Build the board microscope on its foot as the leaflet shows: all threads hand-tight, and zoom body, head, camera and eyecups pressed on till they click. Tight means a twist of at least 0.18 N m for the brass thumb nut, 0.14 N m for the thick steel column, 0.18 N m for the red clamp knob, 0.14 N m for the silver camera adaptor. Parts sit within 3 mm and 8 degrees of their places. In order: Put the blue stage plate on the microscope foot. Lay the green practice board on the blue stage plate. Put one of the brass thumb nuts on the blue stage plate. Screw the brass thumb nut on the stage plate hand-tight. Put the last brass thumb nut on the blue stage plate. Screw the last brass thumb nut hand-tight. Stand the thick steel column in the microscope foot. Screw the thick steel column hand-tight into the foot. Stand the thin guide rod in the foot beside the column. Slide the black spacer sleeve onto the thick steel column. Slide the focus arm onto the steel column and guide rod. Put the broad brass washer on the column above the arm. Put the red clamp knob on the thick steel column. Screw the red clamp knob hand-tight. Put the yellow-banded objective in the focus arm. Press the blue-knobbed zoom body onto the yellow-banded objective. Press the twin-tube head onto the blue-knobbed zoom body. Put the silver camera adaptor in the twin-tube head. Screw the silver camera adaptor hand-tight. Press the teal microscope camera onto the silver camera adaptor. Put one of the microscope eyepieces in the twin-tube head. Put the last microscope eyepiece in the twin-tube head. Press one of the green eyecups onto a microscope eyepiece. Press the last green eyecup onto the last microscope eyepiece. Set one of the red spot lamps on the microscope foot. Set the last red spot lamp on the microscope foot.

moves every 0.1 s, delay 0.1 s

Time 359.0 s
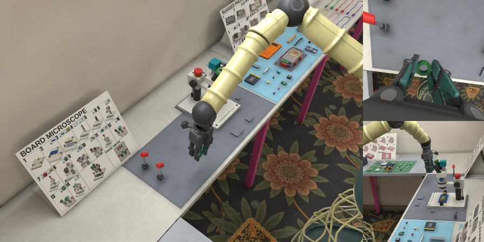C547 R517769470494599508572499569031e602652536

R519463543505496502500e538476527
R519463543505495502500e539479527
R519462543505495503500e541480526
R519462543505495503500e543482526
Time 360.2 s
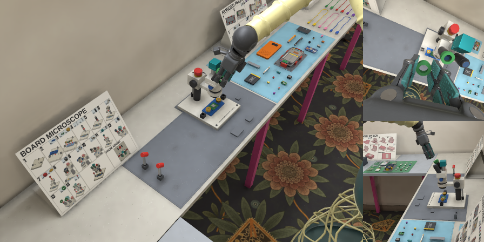C547 R543722527475594523556495582031e662640572

R521488548505495504500e545520525
R518492540504496504500e538520521
R512501528503498502500e525517515
R507509517503499501500
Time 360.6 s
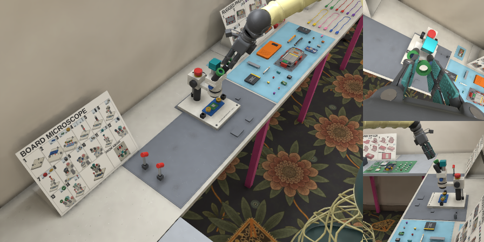C547 R551718546467591526551494586031e678648581

R501514509
R499513504
R498509501
R498505500
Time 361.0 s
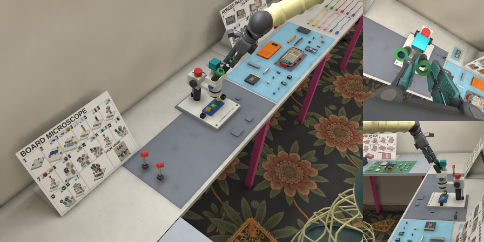C547 R552724550467590528550492586031e679650582

R499502500
hold
hold
hold
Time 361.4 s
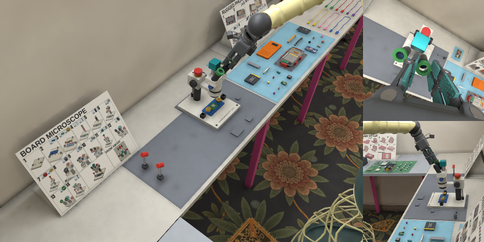C547 R552725550467590528550492586031e678650583

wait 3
R500501499
R500503500
R499505500
R499505500
